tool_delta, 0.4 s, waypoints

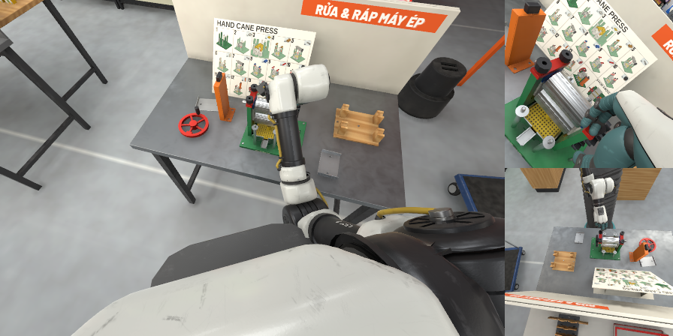R 109 513 490, 1 100 0, -2 0 100, 30, tips 15 23 124, 24 70 125, 6 66 124, -10 40 66, -22 39 60. Base. Camera 733, 0 87 49, 100 0 0

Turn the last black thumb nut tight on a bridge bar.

R495522502500500500505t500500500i500500500m501510503r500500500l501500500 B500500501
